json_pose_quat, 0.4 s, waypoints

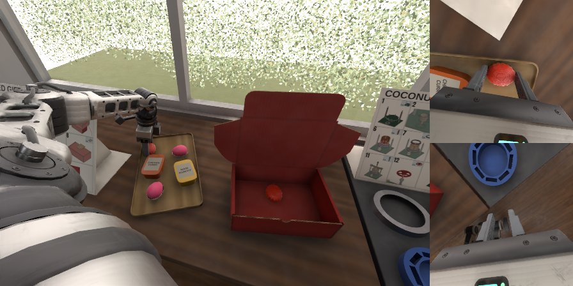R 372 -236 148, 18 0 -98, 0 -100 0, 31. L 346 618 21, -12 13 -98, 71 71 0, 59. Base. Head 42 40. Camera 103 56 515, 57 51 -65, 66 -75 0
{"right": {"position": [0.372, -0.236, 0.148], "rotation": [0.002, -0.996, 0.001, -0.088], "gripper": 0.031}, "left": {"position": [0.346, 0.618, 0.021], "rotation": [0.081, -0.381, -0.920, -0.035], "gripper": 0.059}, "base": [0.000, 0.000, 0.000], "head": [0.725, 0.704]}

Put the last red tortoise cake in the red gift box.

{"right": {"position": [0.372, -0.236, 0.147]}, "left": {"position": [0.345, 0.601, 0.075], "rotation": [0.080, -0.417, -0.904, -0.040], "gripper": 0.054}}
